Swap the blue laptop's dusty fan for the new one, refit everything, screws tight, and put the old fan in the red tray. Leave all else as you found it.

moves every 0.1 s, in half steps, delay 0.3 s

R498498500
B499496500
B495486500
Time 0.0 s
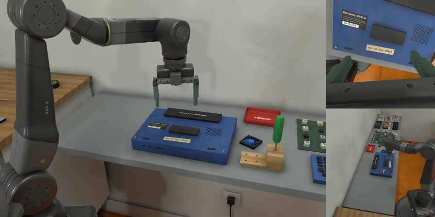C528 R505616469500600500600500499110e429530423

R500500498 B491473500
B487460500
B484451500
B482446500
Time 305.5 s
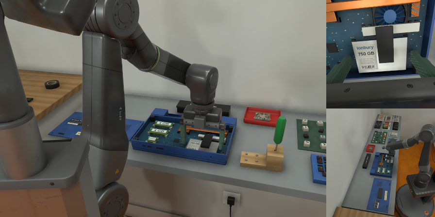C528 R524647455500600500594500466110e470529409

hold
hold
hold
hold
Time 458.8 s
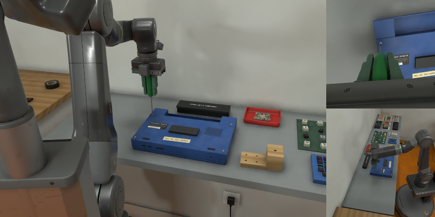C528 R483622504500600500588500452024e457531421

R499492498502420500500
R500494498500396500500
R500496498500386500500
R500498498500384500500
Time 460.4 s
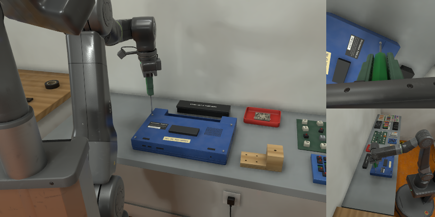C528 R482621504500600500473500596024e456531421

R506504493
R503502495500500500500
R501500496
hold
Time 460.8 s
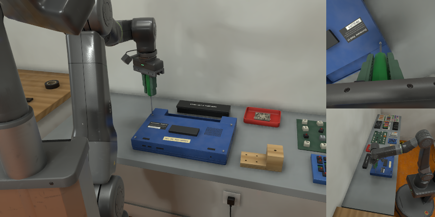C528 R483621504500600500428500570024e457531421

R501500496498508500500
R499500498498548500500
R498498500498590500500
R498498500498606500500
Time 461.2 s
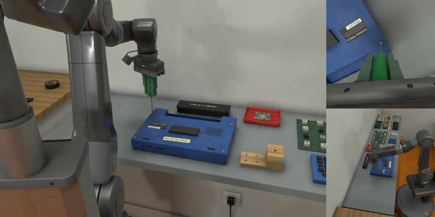C528 R483622504500600501428499569024e457531420

R498498500500608500500
R499498498500608500500
R499498498500608500500
R499498498500610500500
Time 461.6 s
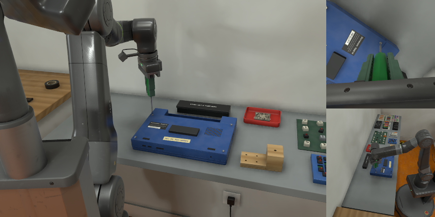C528 R483622504500600500467500594024e457531421

R498498500498610500500
R498498500498608501500
R499500498500608502500
R499500498502610500500
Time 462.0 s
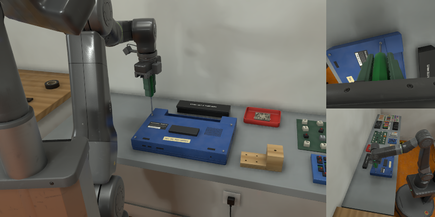C528 R483622504500600500556500583024e456531421

R499500498500610500500
R498502500500608502500
R499502498500608502500
R499502498500610502500
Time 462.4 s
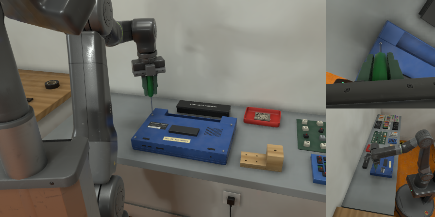C528 R483622504500600500599500513024e456531421

R499502498500610502500
R499502498500610500500
R499502498500608500500
R499502498500598502500
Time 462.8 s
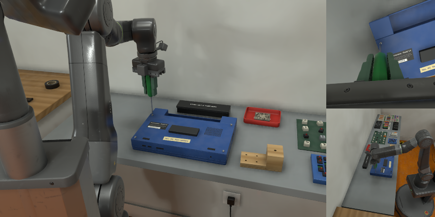C528 R483622504500600500583500444024e457531421

R499500498500586502500
R498500500500572500500
R499500498500556500500
R499500498500534502500
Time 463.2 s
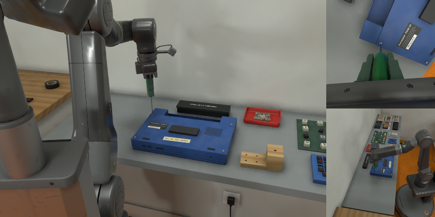C528 R483622504500600500507500400024e457532421

hold
hold
R499498498500486500500
R499494498500474500500
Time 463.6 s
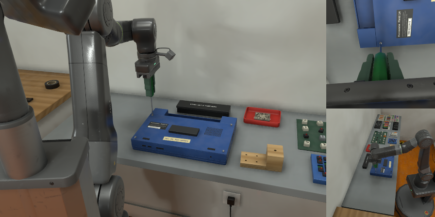C528 R483622504500600500466500406024e457532421

R503476497500476500500
R510462494500476500500
R532468487502446500500
R554482478502412500500
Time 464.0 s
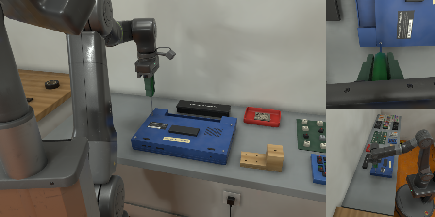C528 R483622504500600500475500403024e457531421

R564494472500396500500
R564498472498390500500
R564498474498390500500
R564498474500390500500
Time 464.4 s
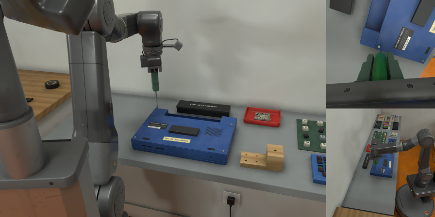C528 R488616503500600501507501400024e458531418

R564500474500388500500
R566500474500388498500
R566498474500390498500
R564496472500390500500
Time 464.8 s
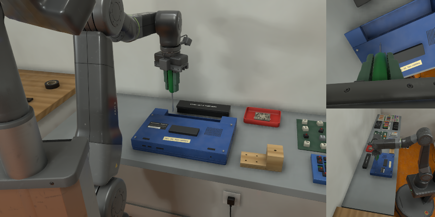C528 R504616496499600500584501446024e463531418

R564498472500388500500
R564500474500388500500
R564498474500388498500
R562498471500388498500
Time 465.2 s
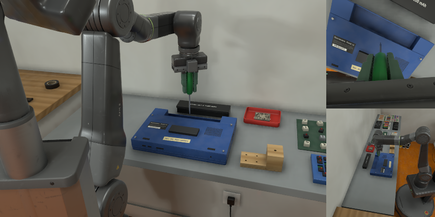C528 R519615491499600500596501528024e468532418

R562498473500390500500
R564498474500390500500
R564498474500392500500
R557498474500398500500
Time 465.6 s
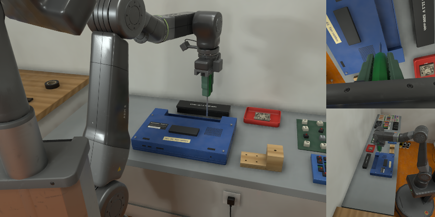C528 R534616485500600500541500591024e473533419

R543498481500420500500
R530498486502444499500
R514498493502470499500
hold
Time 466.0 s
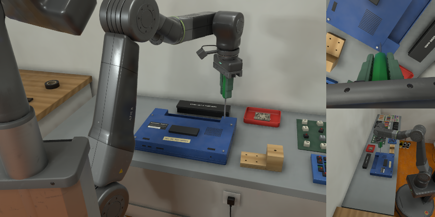C528 R548616480499600499462500593024e480535421

hold
hold
hold
R496512499
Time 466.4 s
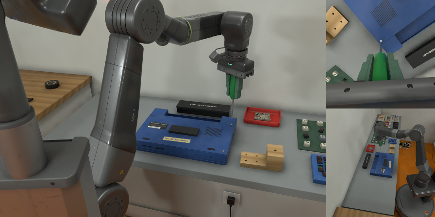C528 R552616479500600500439500580024e482536421

R496524501500498500500
R497522503
R498516501
R499508496
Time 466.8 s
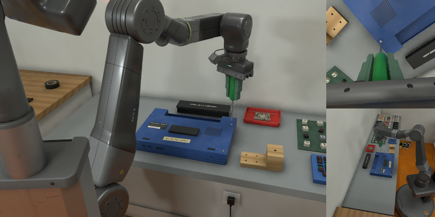C528 R552618479500600500439500580024e483536421

R502502492
R501504494
R498504500
hold
